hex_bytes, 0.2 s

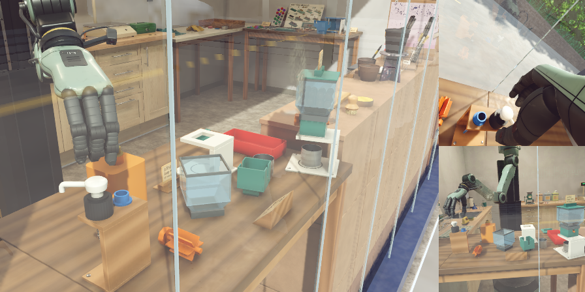R -192 257 634, 5 99 -13, 52 -14 -84, 63, tips 19 12 150, 26 101 151, 5 87 146, -16 91 144. Camera 490, 0 37 93, 100 -1 0

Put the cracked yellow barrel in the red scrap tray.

8008008008008008005458037327E47CB8AD7E781671C6118196845CF
